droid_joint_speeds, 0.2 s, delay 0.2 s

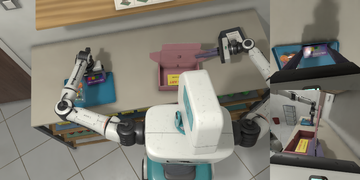R joints 62 49 -66 77 141 -66 -84, 526 -111 994, 0 94 -34, 100 0 0, 2. L joints 69 72 -77 85 84 -83 26, 452 483 861, -1 0 -100, 22 -98 0, 109. Torso joints 371. Base. Camera -185 132 2240, 38 7 -92, 2 -100 -7

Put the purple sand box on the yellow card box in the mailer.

[0.00, 0.00, 0.00, -0.01, 0.00, 0.00, -0.01, 1.00, 0.19, 0.03, 0.01, 0.04, 0.06, -0.21, 0.00, 0.17, 0.002, 0.000, 0.000, 0.00]
